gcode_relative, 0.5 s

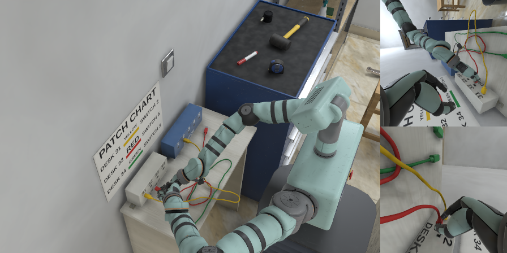R 565 155 854, 75 -3 -66, 3 100 0, 3, tips 13 30 104, 13 52 105, 6 38 53. L 487 249 1032, 76 -3 -65, 2 100 -3, 16, tips 13 -20 104, 13 -59 105, 5 -37 62. Camera 8 892 2310, 32 -57 -76, -88 -48 -1

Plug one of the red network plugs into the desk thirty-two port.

T1 G91 G1 X8.5 Y-0.9 Z0.2 A-0.3 B-0.1 C-0.3 S0.0
T1 M100 (thumb) -0.9 -1.0 0.9
T2 G91 G1 X0.0 Y0.0 Z0.0 A0.0 B0.0 C0.0 S15.3
